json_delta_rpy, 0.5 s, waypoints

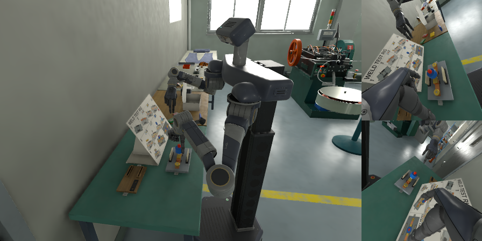R 322 -347 223, 0 0 -100, 26 97 0, 96, tips 15 -11 123, 24 103 125, 6 105 125, -10 40 66, -21 39 60. L 323 52 193, 0 0 -100, -18 98 0, 69, tips 15 10 124, 15 -104 124, 6 -43 74, -10 -41 66, -21 -39 59. Base. Camera 404 918 805, -9 -88 -47, -99 11 -2

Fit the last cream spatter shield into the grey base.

{"done": true}
